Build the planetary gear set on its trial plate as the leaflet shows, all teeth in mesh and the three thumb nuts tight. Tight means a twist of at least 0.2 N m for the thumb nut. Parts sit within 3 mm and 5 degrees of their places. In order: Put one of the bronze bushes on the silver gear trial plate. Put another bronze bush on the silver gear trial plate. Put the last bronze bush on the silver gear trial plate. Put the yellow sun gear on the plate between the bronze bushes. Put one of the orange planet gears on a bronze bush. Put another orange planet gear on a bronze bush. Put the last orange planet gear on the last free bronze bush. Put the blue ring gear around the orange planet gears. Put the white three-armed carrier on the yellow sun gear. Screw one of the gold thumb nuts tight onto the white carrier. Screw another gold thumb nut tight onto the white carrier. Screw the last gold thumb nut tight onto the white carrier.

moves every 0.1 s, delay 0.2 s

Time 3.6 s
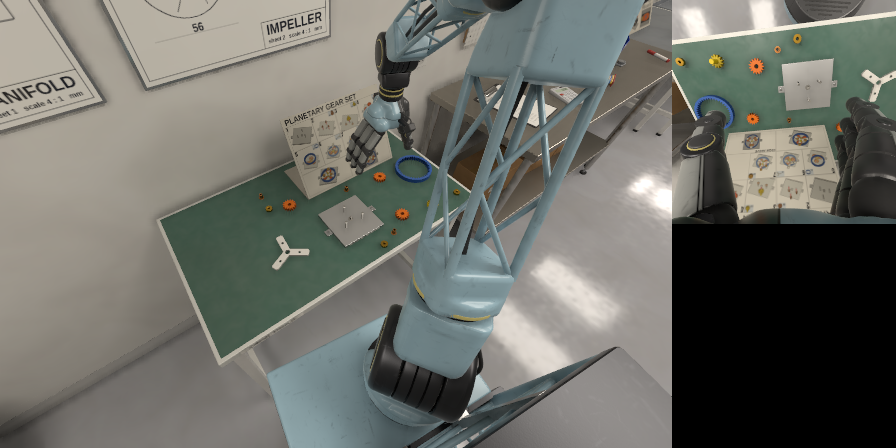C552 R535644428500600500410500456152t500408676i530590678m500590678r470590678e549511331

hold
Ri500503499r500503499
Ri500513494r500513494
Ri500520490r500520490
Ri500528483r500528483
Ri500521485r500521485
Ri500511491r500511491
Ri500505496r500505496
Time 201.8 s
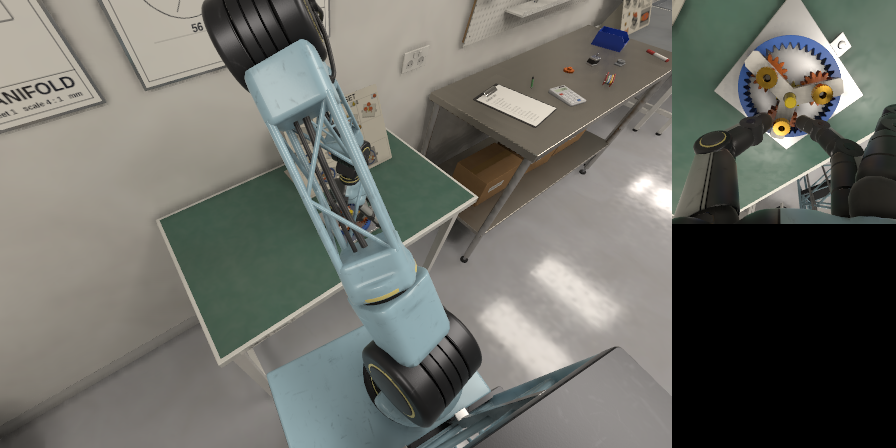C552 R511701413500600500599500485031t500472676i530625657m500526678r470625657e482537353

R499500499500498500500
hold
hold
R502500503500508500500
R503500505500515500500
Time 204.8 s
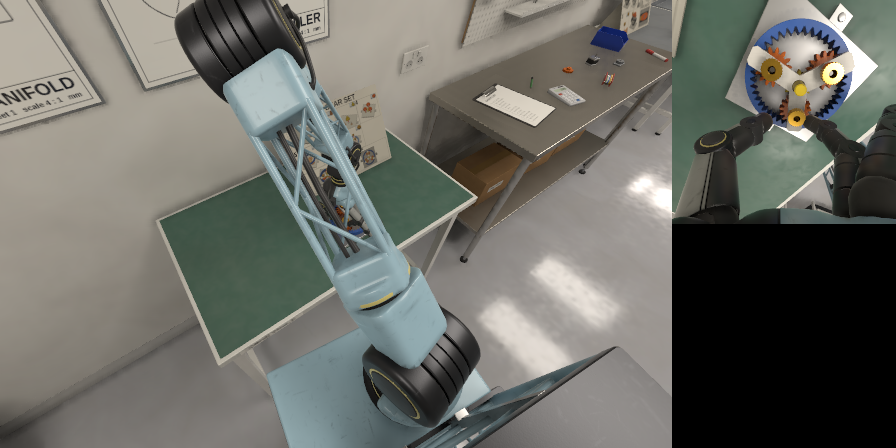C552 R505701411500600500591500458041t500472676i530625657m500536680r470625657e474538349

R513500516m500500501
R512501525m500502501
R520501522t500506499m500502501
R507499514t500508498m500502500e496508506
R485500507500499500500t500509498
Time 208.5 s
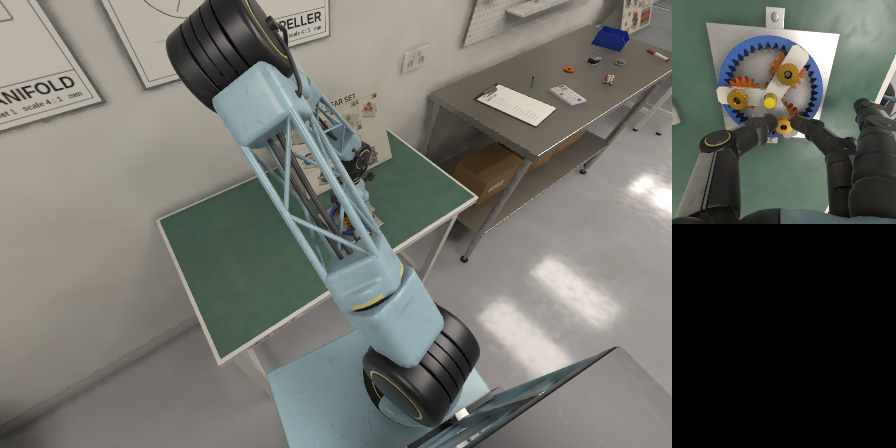C553 R512701412500600500554500416015t500480674i530599675m500518677r470600674e469544350

R493499498
hold
hold
Rt500519491m500467483r500499500
R493499498t500507498m500488496
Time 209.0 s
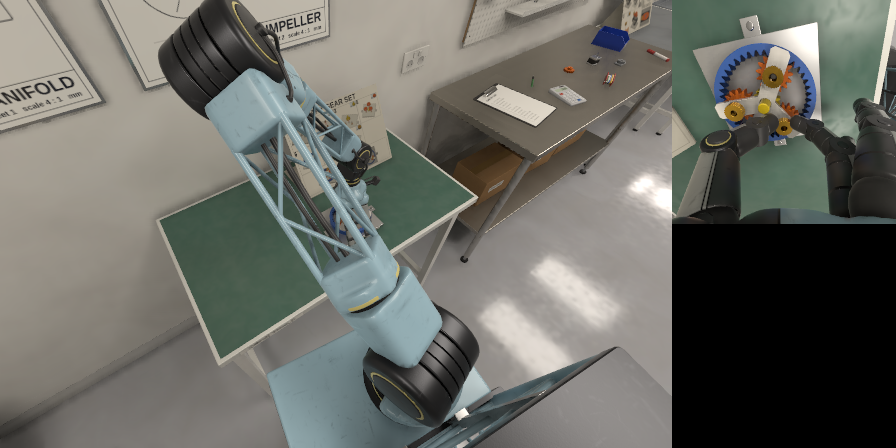C552 R512701412500600500537500407014t500481674i530598675m500518677r470596676e466545350

Rt500499500m500500501r500501500
Rm500500499
Rt500499499m500499499
R497500499500500500500m500498498
Rt500498499m500498498
R499500500t500497500m500500499
Rt500497500m500499499
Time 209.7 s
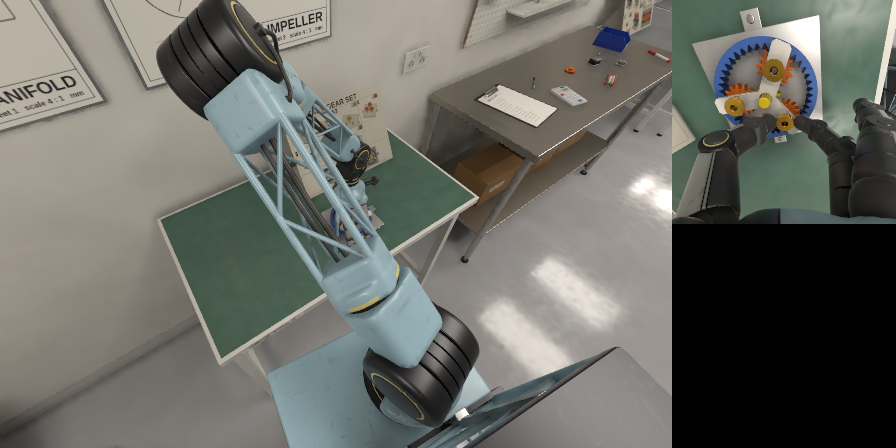C552 R511701412500600500537500407023t500477674i530598675m500523679r470597676e466545349

R500500500
R500500500500499500500t500501500
R500500500500492500500
R500500500500485500500
R500500500500483500500
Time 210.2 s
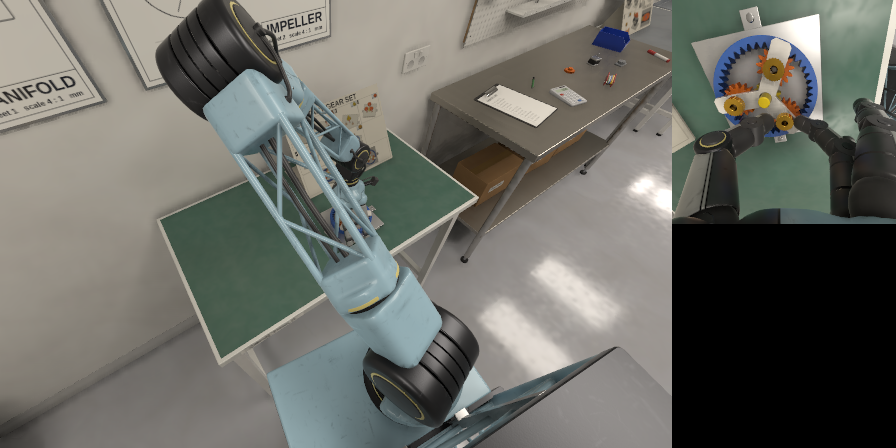C552 R511701412500600500537500407026t500475674i530598675m500523677r470597676e466545349

R500500500500486500500
R500500500500492500500
hold
hold
R500499499
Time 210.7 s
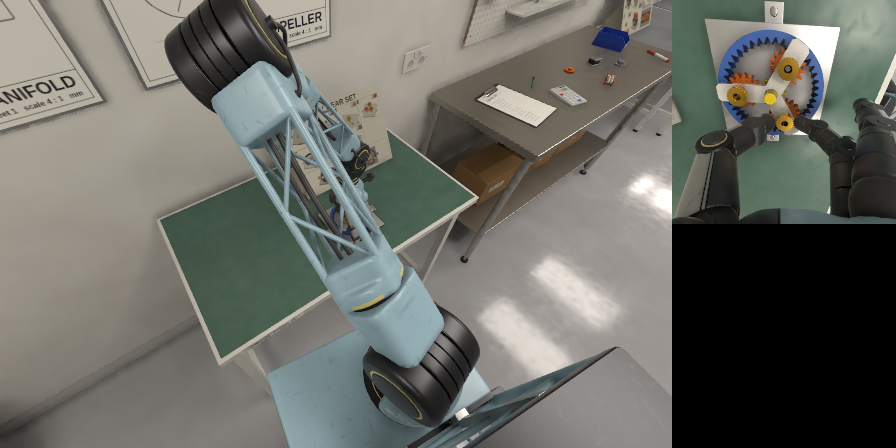C552 R511701412500600500558500418024t500476674i530598675m500523677r470597676e470543350

R499499498
hold
hold
hold
Rt500496502i500526482m500500501r500528481
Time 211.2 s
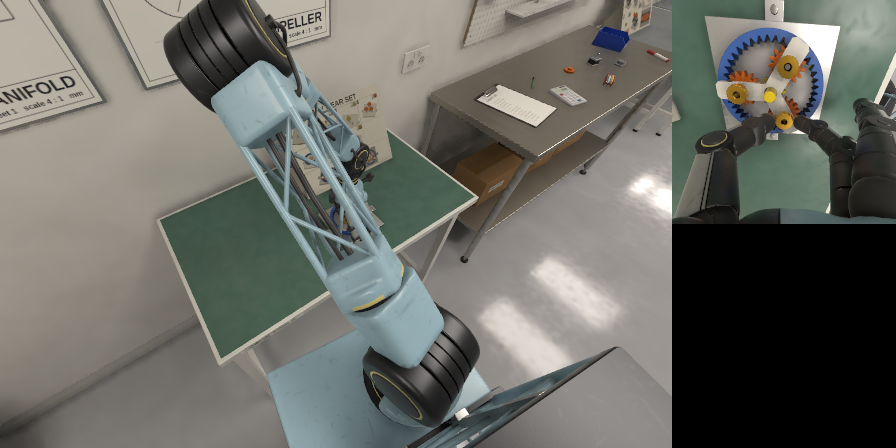C552 R510701411500600500558500419024t500476674i530598675m500523677r470597676e470542349

Rm500497501
Rm500496501
Rm500495500
Rt500505499m500492497r500502498
Rt500517494i500498502m500475489r500497502
Rt500527488i500494505m500461478r500493506
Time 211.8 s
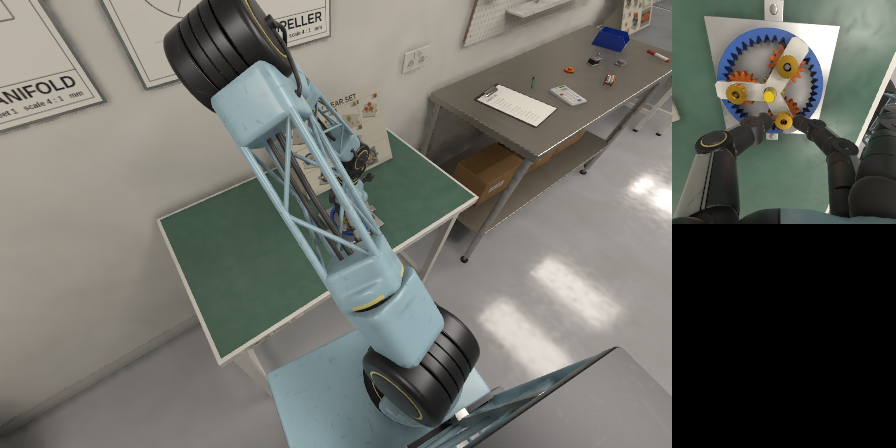C552 R511701411500600500558500418025t500473676i530624658m500521679r470624658e470542349

R500500501t500527487i500491507m500457475r500492506
Rt500527488i500492506m500457475r500492506
R500499501500504500500i500492506r500492506
R500499501500507500500i500492505r500492505
R500499501500508500500i500492505r500492505
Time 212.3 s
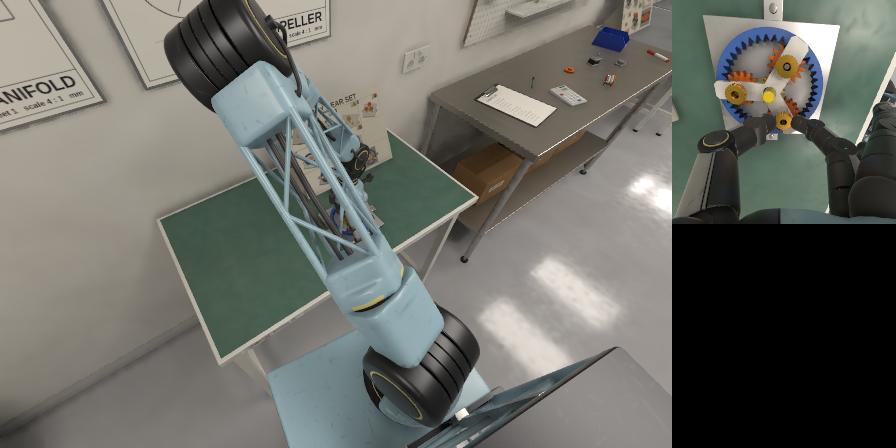C552 R511701411500600500558500419018t500477674i530616664m500519677r470615664e470542350

R500499501500507501500i500492505r500492505
R500499500501505501500i500492505r500492505
R500499500501502500500i500492505r500492505
hold
hold
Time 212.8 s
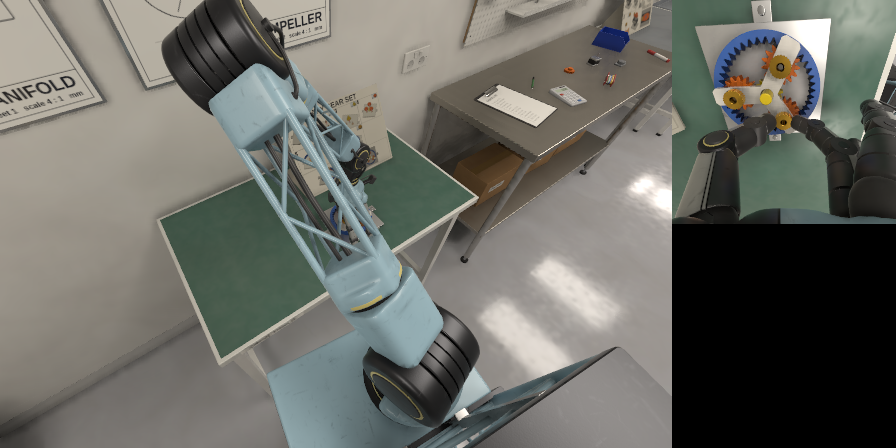C552 R511701411500600500548500412018t500478674i530604672m500519677r470604672e469543349

hold
Rt500520492m500466483
Rt500507498m500488496
Rt500499500i500501500m500500501r500501500
Rm500501500
hold
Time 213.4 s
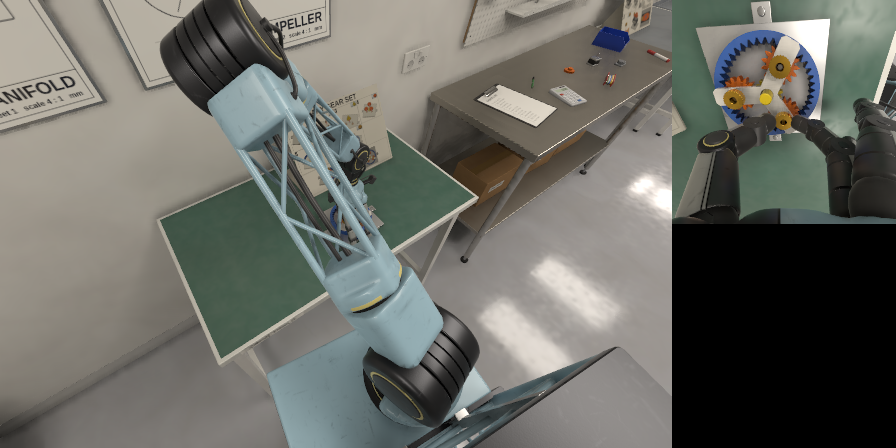C552 R511701411500600500548500412019t500477675i530599675m500519678r470598675e468543349

Rt500499499i500499500m500500499r500499500
Rt500497500m500501499
Rt500497500m500501499
Rt500498500
Rt500501500
hold
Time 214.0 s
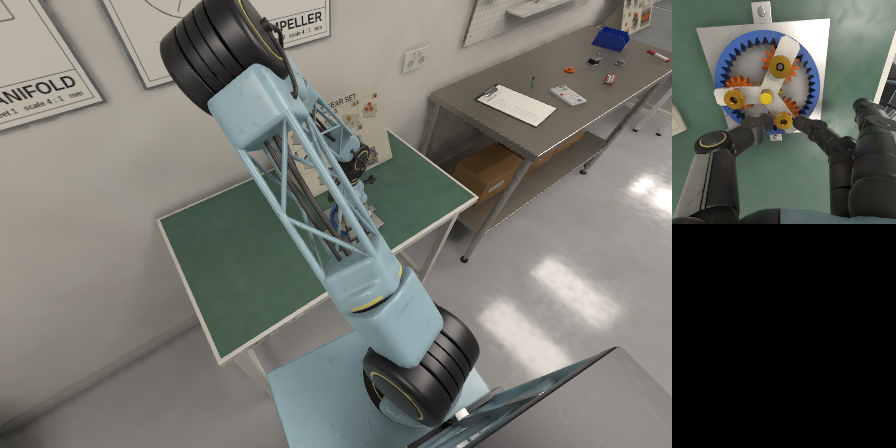C552 R510701411500600500548500412026t500473674i530599675m500523677r470598675e468543349

Rt500500501i500512493m500503501r500512493
Rt500499501i500519488r500516490
Rt500498501i500519487m500503501r500516490
Ri500514489r500514490
R501500500500499500500r500511491
R501500500500494500500t500499500i500505495m500501500e500501501
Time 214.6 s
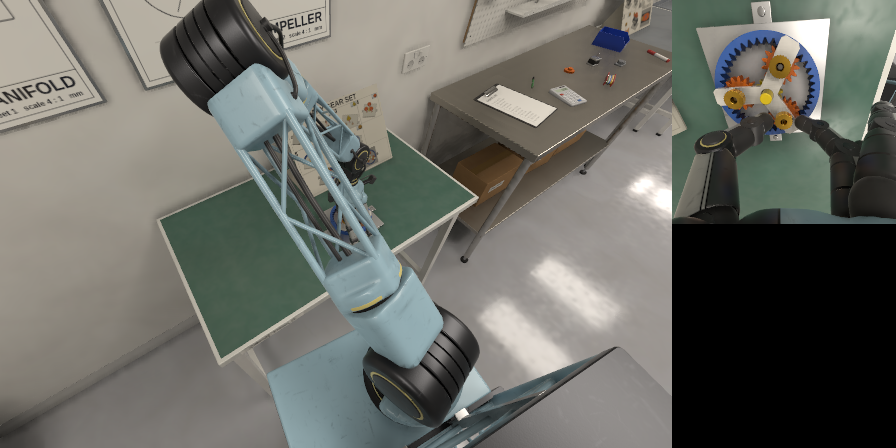C552 R510701411500600500548500412029t500473675i530617663m500525678r470615665e468543349

R500500500500490500500i500503497r500504496
R500500500500489500500r500505496
R500500500500490500500
R500500500500494500500
Rr500501499
